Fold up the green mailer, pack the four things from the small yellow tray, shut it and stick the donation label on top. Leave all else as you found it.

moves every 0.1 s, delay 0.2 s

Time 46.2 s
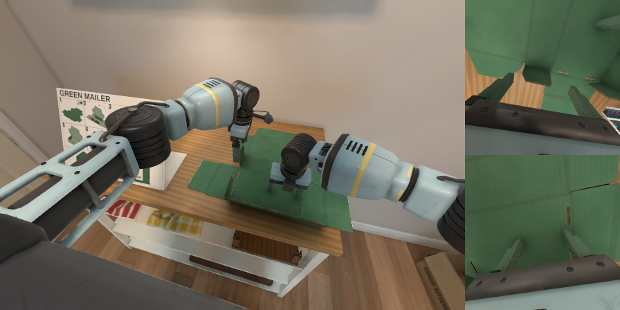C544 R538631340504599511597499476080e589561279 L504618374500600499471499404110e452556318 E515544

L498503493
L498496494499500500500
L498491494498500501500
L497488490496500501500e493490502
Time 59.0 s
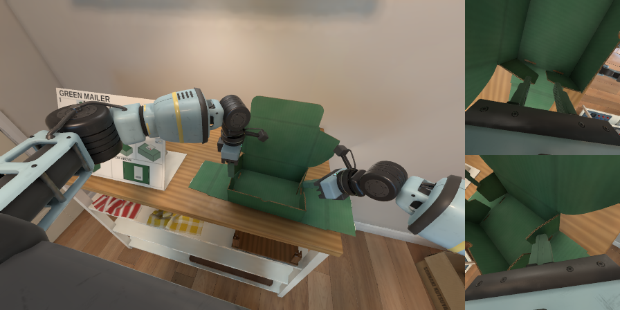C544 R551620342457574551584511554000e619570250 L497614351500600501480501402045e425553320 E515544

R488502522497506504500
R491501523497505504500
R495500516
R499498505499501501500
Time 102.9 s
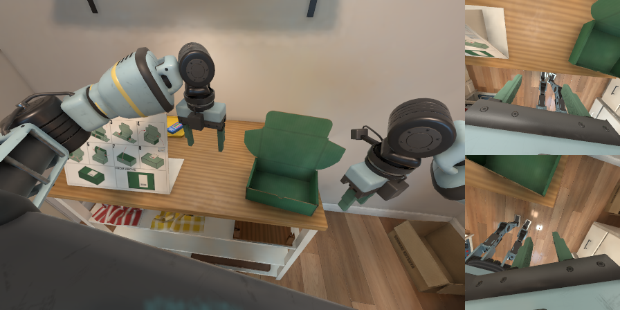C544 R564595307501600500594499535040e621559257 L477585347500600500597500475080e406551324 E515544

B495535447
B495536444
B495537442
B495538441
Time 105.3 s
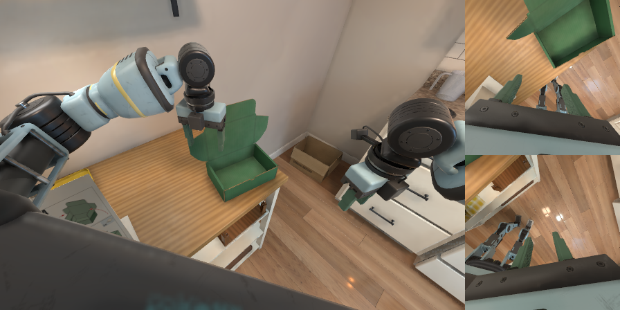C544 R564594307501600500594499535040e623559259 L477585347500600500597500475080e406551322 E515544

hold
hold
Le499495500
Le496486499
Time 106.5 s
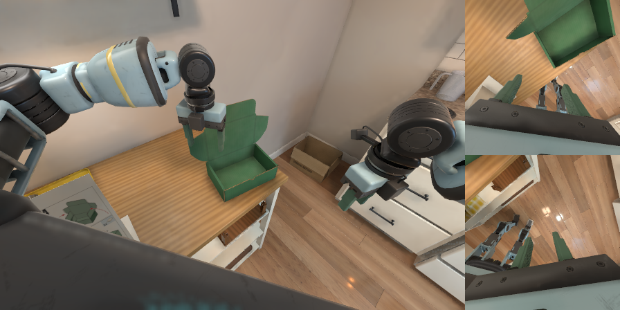C544 R564594307501600501594499535040e623559259 L477585347500600500597500474080e404534321 E515544

hold
hold
hold
L479501505501496499500e483499492
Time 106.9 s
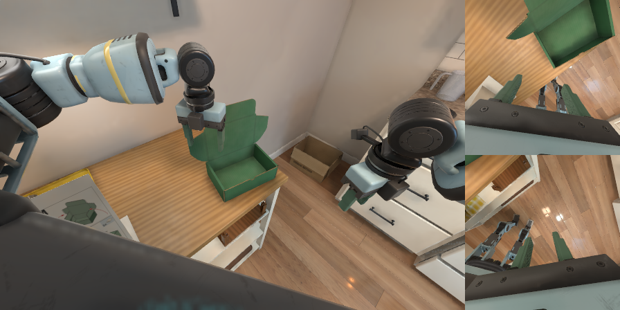C544 R564594307501600501594499535040e622559259 L477585347500600500597500474080e404533320 E515544

L458501510502493499500e466501484
L448502510502492499500e460504480
L447505508502492500500e461507479
L447505506503491500500e462507476
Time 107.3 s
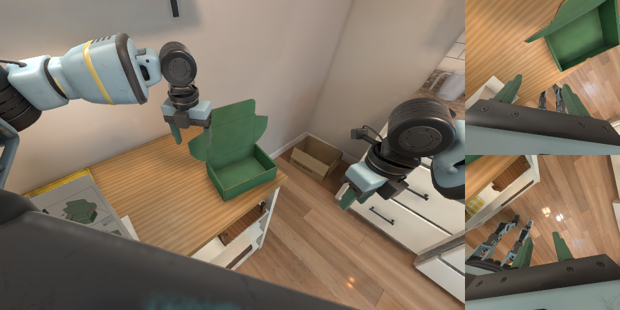C544 R565595307501600501594499535040e623559259 L462586350501600502598499483080e392534315 E515544

L448505504503491500500e463507473
L448507501503492500500e466508471
L447510499502492500500e468510470
L447510498502492500500e470509468
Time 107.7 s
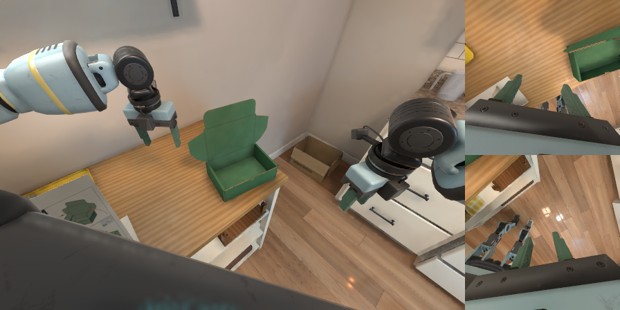C544 R564594307501600500594499535040e622559259 L439588352501600507600499496080e375538303 E515544

L448512496502492501500
L449511495503492501500
L449514494502492501500
L449515493502493500500
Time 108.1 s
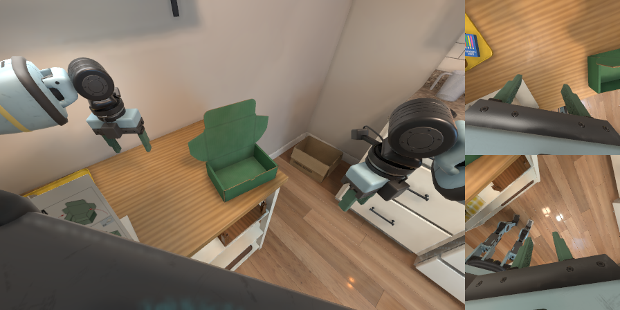C544 R564594307501600501594499535040e622559259 L416593350500599510600500508080e363542288 E515544

L449515493502493500500
L449516493502493501500
L450517493502492501500
L450517493502492501500
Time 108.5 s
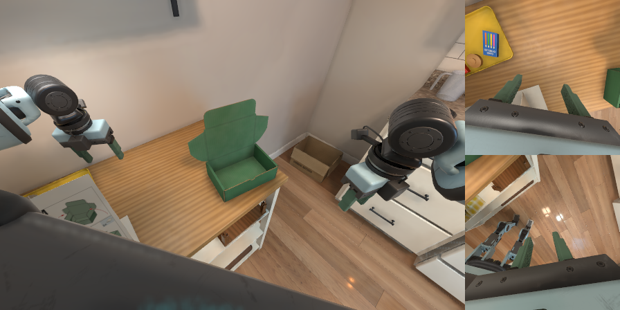C544 R564594307501600501594499535040e623559259 L393600348498599513598499519080e355546273 E515544

L450518493502493501500
L450519494503493501500
L451520495503493501496
L451520496502493501500e497504487
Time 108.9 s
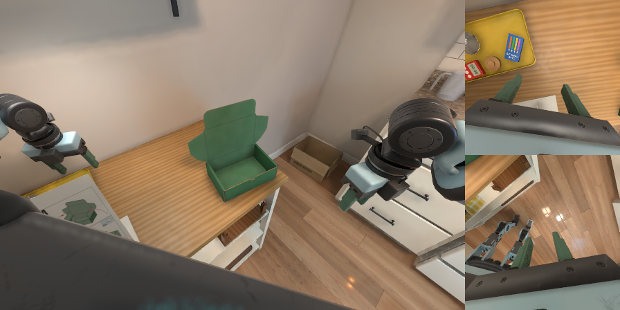C544 R564594307501600501594499535040e623559259 L371608345495599516595500530080e352548261 E515544

L451520497502493501494e498505490
L457518499502494501500e499504494
L466515499501496501500
L481508499501498501500
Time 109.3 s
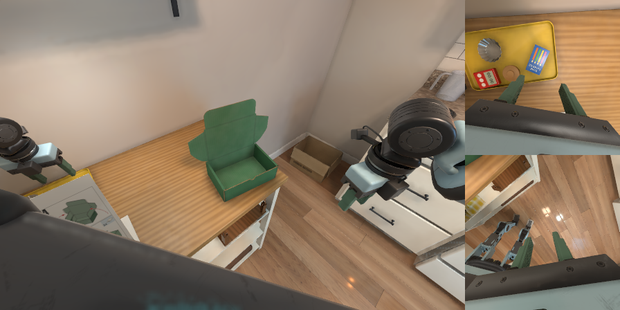C544 R565594307501600501594499535040e623559259 L350617344493598518592499539070e351550257 E515544

hold
hold
hold
L501514508500506500494
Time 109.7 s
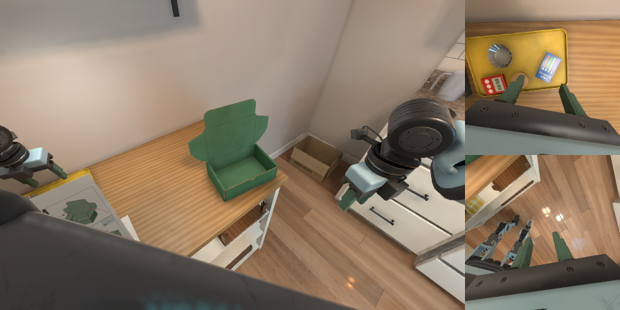C544 R564595307501600501594499535040e622559259 L345619344492598519591500541070e351550257 E515544

L502528516500513500500
L502535518500515500500
L501535515500514500500
L500533508500508500500
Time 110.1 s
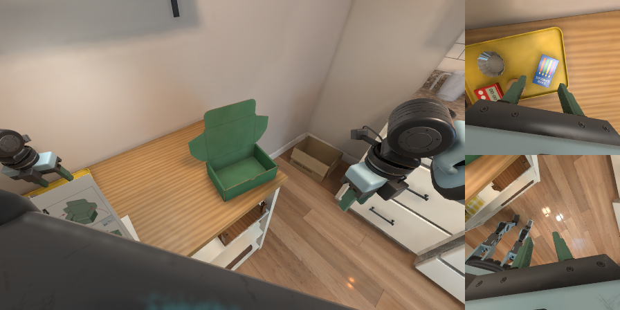C544 R564595307501600500594499535040e623559259 L346629349495598520596500526064e353549265 E515544

L500529503
L500525500
L500520500
L499511500
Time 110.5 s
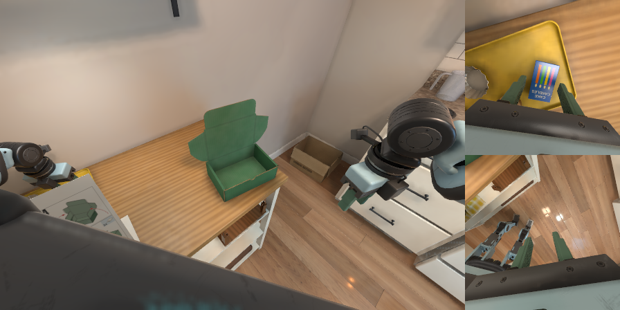C544 R564594307501600501594499535040e623559259 L346642351497598520598500519064e356550273 E515544

L500503500
hold
L500499500500500500493
L500500500
L500500500500500500493
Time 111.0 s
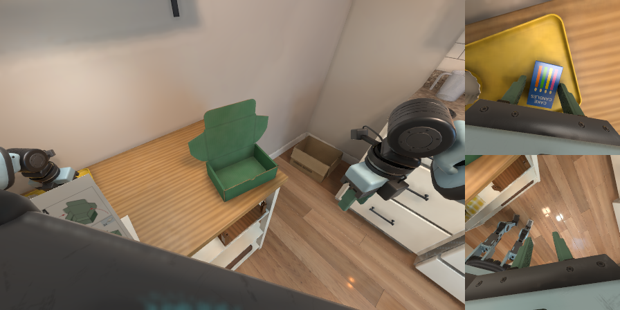C544 R564594307501600501594499535040e622559259 L346645351496598520598500520064e356551275 E515544

L500500500500500500493
L500500500500500500493
L500500500500500500493
hold
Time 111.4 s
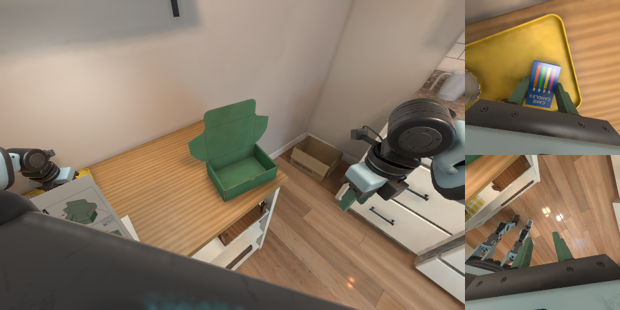C544 R564595307501600500594499535040e622559259 L346645351497598520598500520050e356551275 E515544

L500500500500500500493
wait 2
L500498500
L500489500
L501478500
L501469500
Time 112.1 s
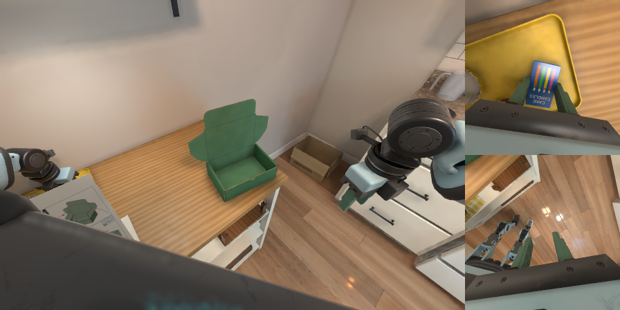C544 R564595307501600500594499535040e623559259 L346644351496598520598500519048e356551273 E515544

L500467500
L500479500
hold
L500500500
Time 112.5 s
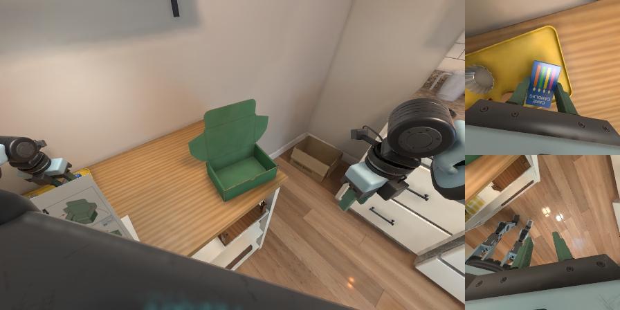C544 R564594307501600501594499535040e622559259 L346631352496598520598500520048e354549268 E515544

hold
hold
hold
hold
hold
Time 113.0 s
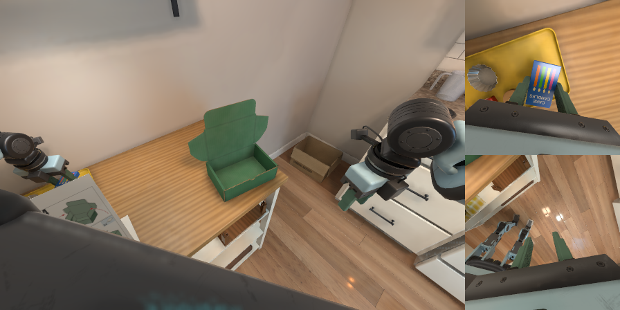C544 R564595307501600501594499535040e622559259 L346631351496598520598500520048e354549268 E515544

hold
L516487509500508500500
L533475517500515500500
L542470520500517500500
L544472517500518500500
L545475513500518500500
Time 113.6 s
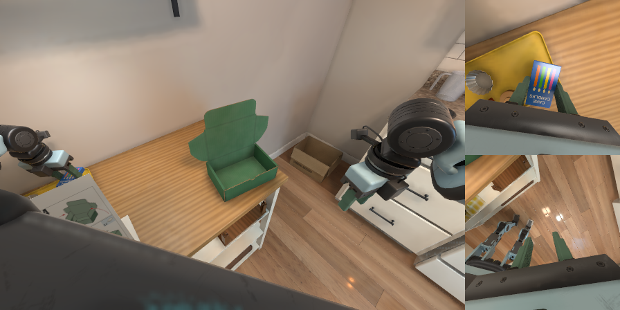C544 R564594307501600501594499535040e623559259 L355624356499598520600500505048e355548271 E515544

L547477510500518499500
L549479506500517499500
L551482502500517500500
L552485498500516500500
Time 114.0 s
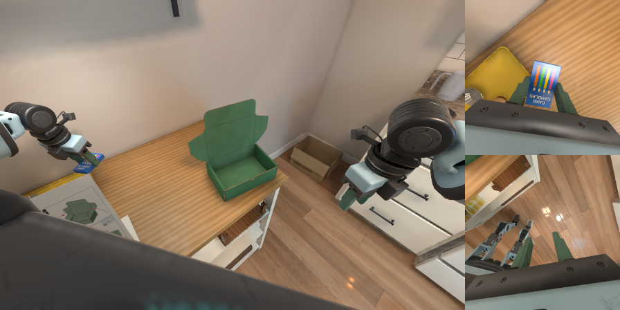C544 R564594307501600500594499535040e623559259 L376613361505598520598500478048e356547275 E515544

L552488496500515499500
L552491494500515499500e507493515
L552494492499514500500
L552495492500513500500
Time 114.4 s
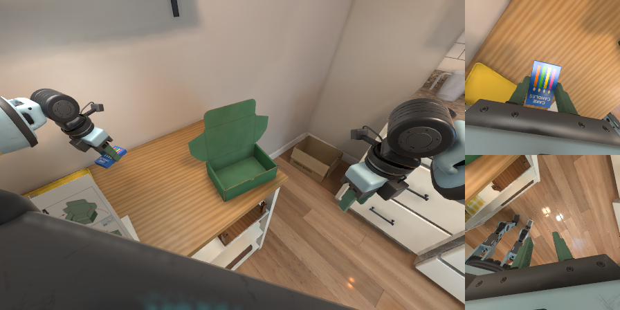C544 R564595307501600500594499535040e622559259 L398607360509598519589500455048e359546281 E515544

L553498490500512500500
L553499490500511499500
L552501491499511499500
L552503492499510500500e520494527
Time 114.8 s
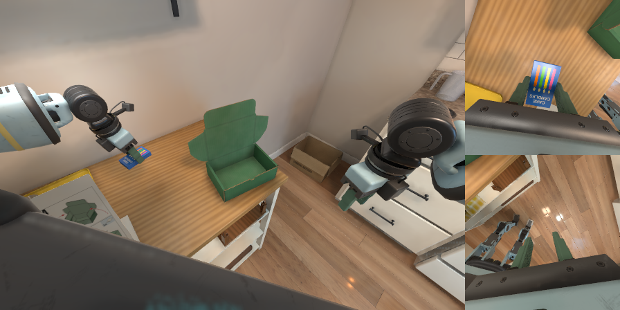C544 R564594307501600500594499535040e622559259 L422605356512598517579501439048e364544290 E515544

L553505493500509500500e524494529
L552506495501509500500e527496529
L552506496500508500500e531498529
L552507499500507499500e535499529
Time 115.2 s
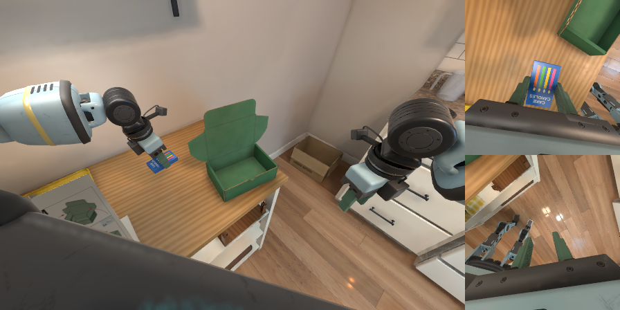C544 R564594306501600500594499535040e622559259 L445607352515598514569500427048e375541302 E515544

L552509502500507499500e538501529
L551511504500507500500e541503528
L551509507501506500500e543504525
L551509510501505500500e546504522
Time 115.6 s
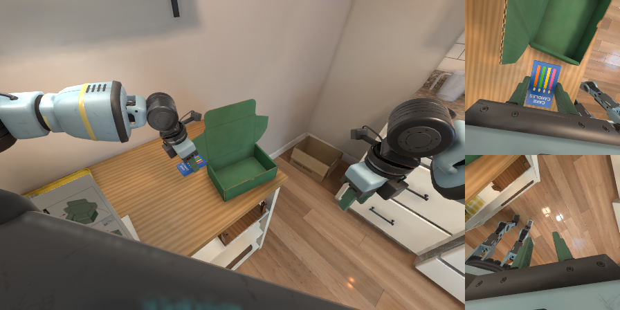C544 R564595307501600500594499535040e623559259 L468611352517598512560499420048e392542316 E515544

L550511513500504500500e548506519
L549511517500504499500e548508515
L547510521501504499500
L545510524501503500500
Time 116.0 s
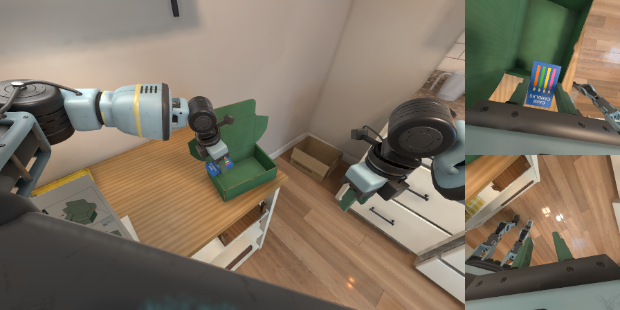C544 R564594307501600501594499535040e622559259 L491615356517598510554499416048e413545324 E515544

L544510526501502500500
L541509526501502500500
L534507524
L519504515
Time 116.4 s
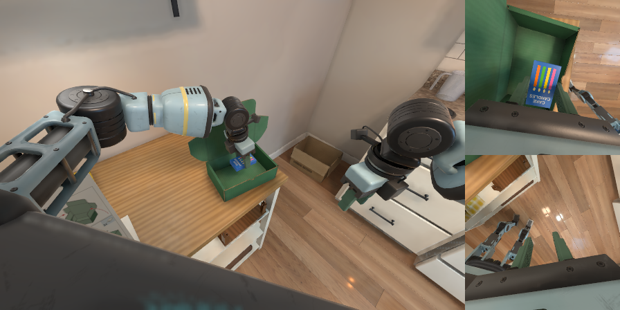C544 R564595307501600500594499535040e622559259 L511620367518598510550499413048e436551327 E515544

L505501505
hold
hold
hold
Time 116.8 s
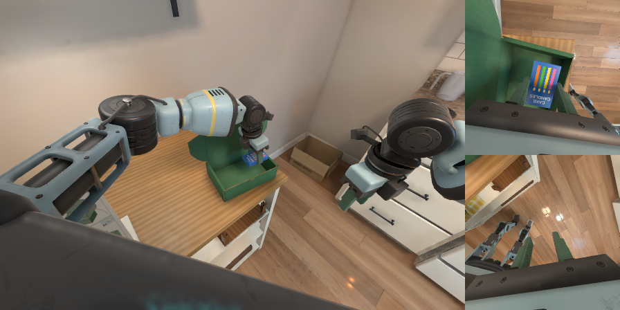C544 R564594307501600501594499535040e622559259 L518621371518598510550500413048e443552326 E515544

hold
L500500501
L500500502
hold
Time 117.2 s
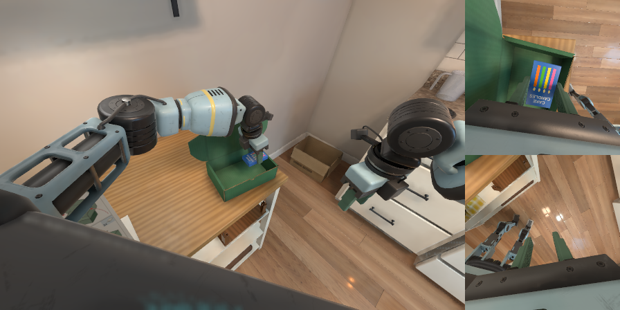C544 R564595307501600500594499535040e622559259 L518621372518598510550500413048e443552326 E515544

hold
L500518495
L500537492500499500500e501516499
L499545493e505520497
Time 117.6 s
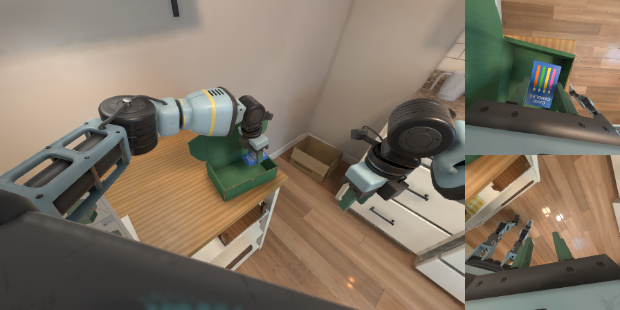C544 R564594307501600501594499535040e622559259 L518622372518598510550500413048e444554326 E515544

L500540499e507521496
L500532500e507519495
L499527499e506516496
L500511501
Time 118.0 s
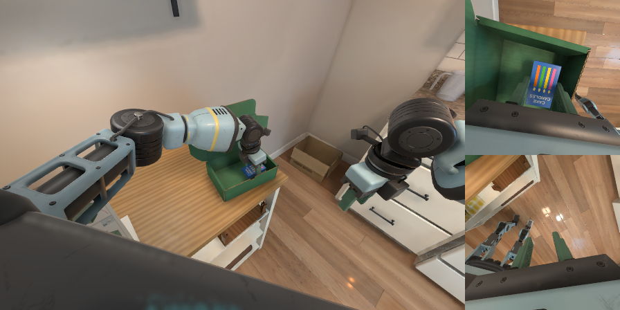C544 R564594307501600501594499535040e623559259 L518640370518598510550500414048e447563324 E515544

L499504500500499500511
hold
L500500500500500500500
hold
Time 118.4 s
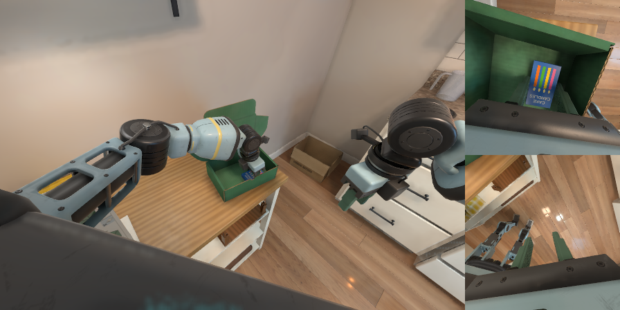C544 R564594307501600501594499535040e622559259 L518645370518598510551500414057e447565324 E515544

hold
hold
L500487500
L500473500
L500464500
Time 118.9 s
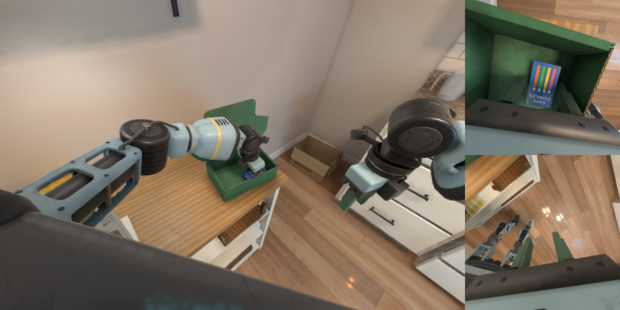C544 R564594307501600500594499535040e622559259 L518643369518598510551500414059e447564324 E515544

L500464499
L500463500e494477504
L499465499500499500500
L488475493500492500500
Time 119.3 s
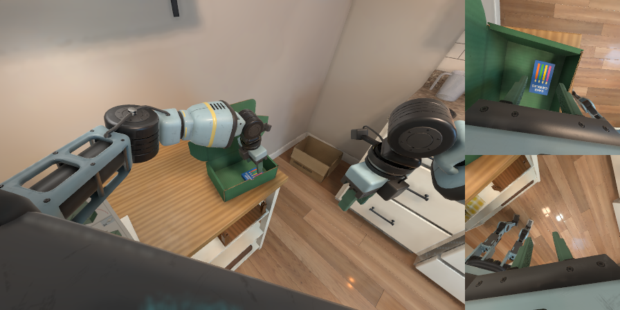C544 R564594307501600500594499535040e623559259 L518627369518598511551500414059e443555326 E515544

L476487486499485500500
L469493483499482500500
L469493483500481500500
L468494484500481500500
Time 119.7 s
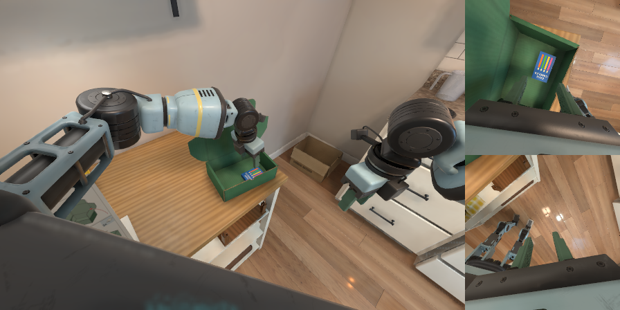C544 R564594307501600500594499535040e623559259 L509619364516598514566500425059e431548327 E515544

L467494486499481500500e469488496
L465494489499481500500
L464494491500481500500
L462496492500482500500
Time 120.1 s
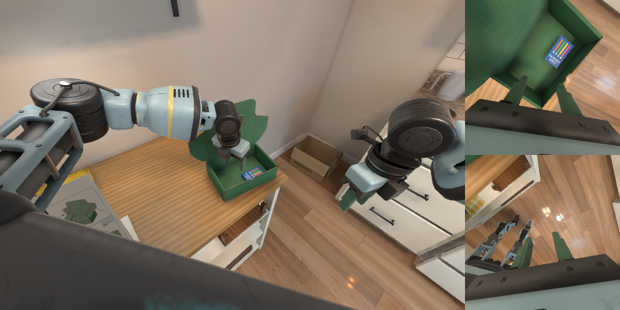C544 R564594307501600501594499535040e622559259 L494616359511598518585500447059e417543325 E515544

L461496493499482501500
L458497495499481501500e469494489
L457497498500481500500e468495487
L455498499500481500500e467498484
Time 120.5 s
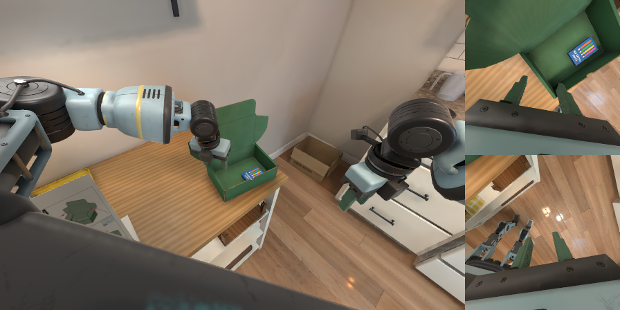C544 R564594307501600500594499535040e622559259 L477615356506598520596500474059e402541321 E515544

L453498500500482500500e468499482
L451499501500482500500e468500481
L449501502499481501500e469502480
L448501504499481501500e470503478
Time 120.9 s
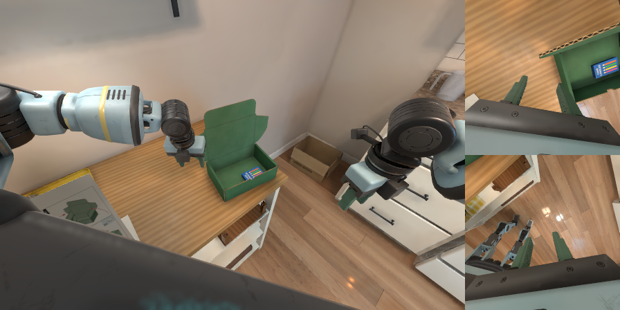C544 R564595307501600501594499535040e623559259 L456614356500598521600499502059e388541313 E515544

L447499505500482500500e471502476
L445502504500483500500e473504476
L445503505500483500500e475505476
L446502506500483500500e478504476
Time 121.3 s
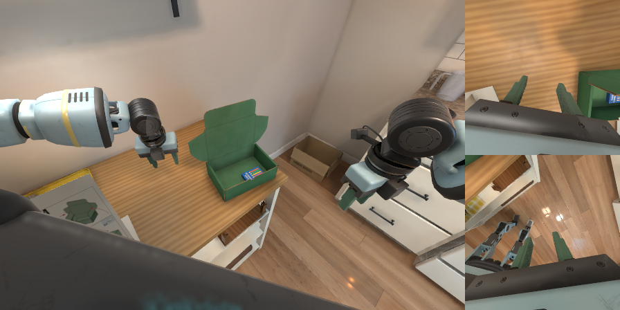C544 R564595307501600500594499535040e623559259 L432614358494598520596500530059e375542302 E515544

L447503505500484501500e482503479
L446504505500485501500
L446506504500485500500
L446505503500485500500
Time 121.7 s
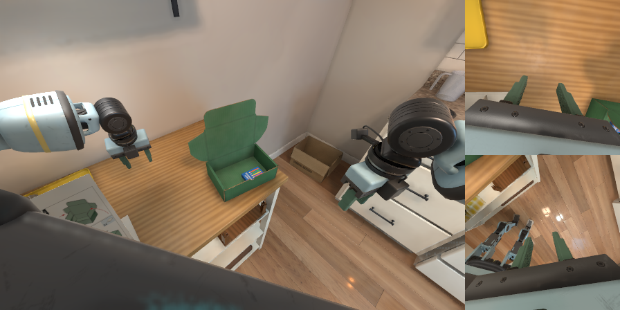C544 R564595307501600500594499535040e622559259 L408616360489598517585500552059e366544292 E515544

L446506502500486501500
L446506501500487501500
L446506499500487500500
L446506497501487500500
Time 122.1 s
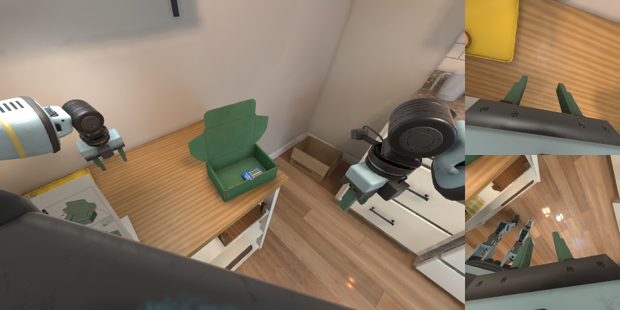C544 R564594307501600501594499535040e623559259 L384618362486598515572500569059e361546284 E515544

L446507495501488501500
L447508492500488501500
L447507490500488500500
L448508487500489500500
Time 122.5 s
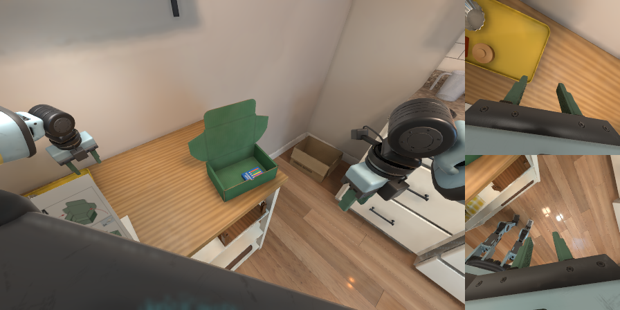C544 R564594307501600501594499535040e623559259 L360621359483598512557500582059e358548279 E515544

L449508484500490500500
L450508480500490501500
L451508478500491501513
L453509474500492500500
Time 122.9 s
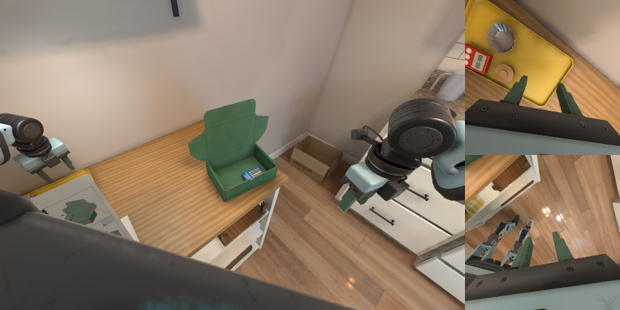C544 R564594307501600501594499535040e623559259 L337625353482598509543500590059e356549274 E515544

L455508472501492500522
L459508472500492501500
L465507475500493501500
L480504485
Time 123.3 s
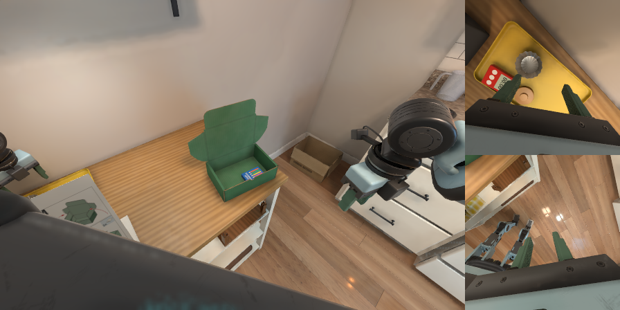C544 R564594307501600501594499535040e623559259 L318629341481598507532500595082e354549269 E515544

hold
hold
hold
hold
